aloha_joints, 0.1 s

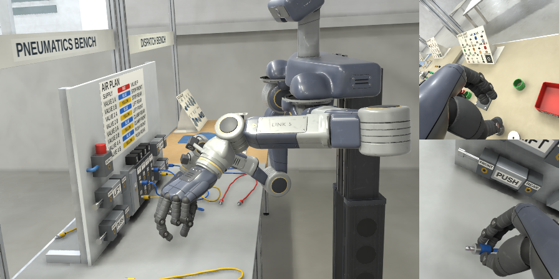R joints -5 8 -5 110 1 -87 31, 448 -115 955, -10 30 -95, 96 -24 -17, 8, tips 11 35 124, 25 55 126, 7 60 126, -10 43 56, -22 42 51. L joints 101 97 -89 122 51 -65 71, 411 455 1151, 17 12 -98, -77 -60 -21, 27, tips 15 -26 124, 24 -67 125, 6 -68 125, -10 -40 66, -21 -39 60. Torso joints 691. Base. Camera 341 1334 1557, -1 -97 -24, -100 2 -5
[1.755, 1.701, -1.558, 2.129, 0.889, -1.129, 1.246, 0.28, 0.015, -0.026, 0.124, 0.024, -0.067, 0.125, 0.006, -0.068, 0.125, -0.010, -0.040, 0.066, -0.021, -0.039, 0.060, -0.088, 0.136, -0.086, 1.917, 0.014, -1.519, 0.537, 0.08, 0.011, 0.035, 0.124, 0.025, 0.055, 0.126, 0.007, 0.060, 0.126, -0.010, 0.043, 0.056, -0.022, 0.042, 0.051, 0.691, 0.000, 0.000, 0.000]

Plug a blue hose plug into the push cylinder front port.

[1.754, 1.701, -1.558, 2.129, 0.889, -1.129, 1.246, 0.28, 0.015, -0.026, 0.124, 0.024, -0.067, 0.125, 0.006, -0.067, 0.125, -0.010, -0.040, 0.065, -0.021, -0.039, 0.060, -0.039, 0.145, -0.059, 1.890, 0.133, -1.516, 0.319, 0.00, 0.017, 0.055, 0.118, 0.022, 0.045, 0.122, 0.006, 0.048, 0.121, -0.011, 0.043, 0.056, -0.021, 0.041, 0.052, 0.691, 0.000, 0.000, 0.000]
